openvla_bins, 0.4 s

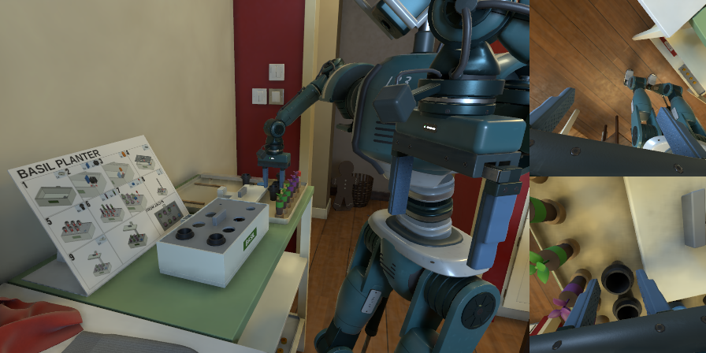R 33 32 1181, -1 96 29, -94 -10 32, 49. L 181 53 347, 0 95 31, -25 -30 92, 110. Base. Camera 447, 0 -95 -30

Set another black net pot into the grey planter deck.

128 128 128 128 128 128 75 128 128 128 128 128 128 255 128 128 128
